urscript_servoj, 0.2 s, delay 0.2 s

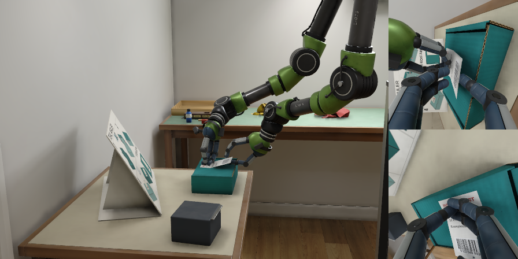R joints -5 15 50 75 -58 75, 568 -31 77, 15 40 -90, -31 -85 -43, 0, tips 0 -2 142, 12 -1 143, -12 1 143. L joints -47 -1 74 -19 -58 55, 479 -35 95, 89 -1 -46, -46 0 -89, 14, tips 0 17 146, 12 -14 146, -12 -14 146. Torso joints 833. Base. Camera 322 1608 583, 17 -96 -23, -99 -17 -2
servoj([-0.0957, 0.2705, 0.8760, 1.3116, -1.0041, 1.3176]) # right
rq_move(255) # right
set_thumb([0.000, -0.002, 0.142]) # right
set_index([0.012, -0.001, 0.143]) # right
set_middle([-0.012, 0.001, 0.143]) # right
servoj([-0.8271, -0.0226, 1.2909, -0.3324, -1.0170, 0.9585]) # left
rq_move(227) # left
set_thumb([0.000, 0.017, 0.146]) # left
set_index([0.012, -0.014, 0.146]) # left
set_middle([-0.012, -0.014, 0.146]) # left
set_torso([0.833])
set_base([0.000, 0.000, 0.0000])

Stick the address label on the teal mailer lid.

servoj([-0.0976, 0.2807, 0.8398, 1.3165, -0.9969, 1.3011]) # right
set_thumb([0.000, 0.018, 0.130]) # right
set_index([0.012, -0.015, 0.136]) # right
set_middle([-0.012, -0.011, 0.137]) # right
servoj([-0.8342, -0.0317, 1.3051, -0.3305, -1.0258, 0.9628]) # left
rq_move(231) # left
set_thumb([0.000, 0.014, 0.145]) # left
set_base([0.000, 0.000, -0.0002])
